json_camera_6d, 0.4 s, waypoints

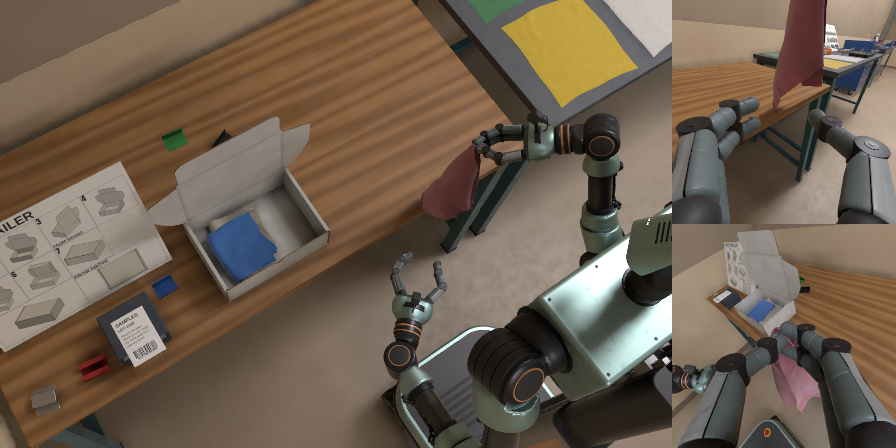R 303 -160 1523, -93 5 37, 18 -81 56, 0, tips 0 -4 146, 12 4 148, -12 3 146. L 194 90 1662, 24 -86 46, 97 25 -4, 50, tips 0 34 145, 12 -33 146, -12 -33 147. Base. Camera 2476, 6 -37 -93
{"right": {"position": [0.303, -0.160, 1.523], "rotation": [-0.330, -0.583, -0.742, 0.179, -0.811, 0.558], "gripper": 0.000, "thumb": [0.000, -0.004, 0.146], "index": [0.012, 0.004, 0.148], "middle": [-0.012, 0.003, 0.146]}, "left": {"position": [0.194, 0.090, 1.662], "rotation": [0.082, -0.451, -0.889, 0.967, 0.252, -0.039], "gripper": 0.050, "thumb": [0.000, 0.034, 0.145], "index": [0.012, -0.033, 0.146], "middle": [-0.012, -0.033, 0.147]}, "base": [0.000, 0.000, 0.000]}

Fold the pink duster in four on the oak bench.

{"right": {"position": [0.302, -0.159, 1.522], "rotation": [-0.339, -0.677, -0.653, 0.209, -0.732, 0.649], "gripper": 0.000, "thumb": [0.000, 0.007, 0.141], "index": [0.012, -0.007, 0.143], "middle": [-0.012, -0.003, 0.143]}, "left": {"position": [0.194, 0.090, 1.662], "rotation": [0.082, -0.451, -0.889, 0.967, 0.252, -0.038], "gripper": 0.050, "thumb": [0.000, 0.033, 0.145], "index": [0.012, -0.032, 0.146], "middle": [-0.012, -0.032, 0.146]}, "base": [0.000, 0.000, 0.000]}
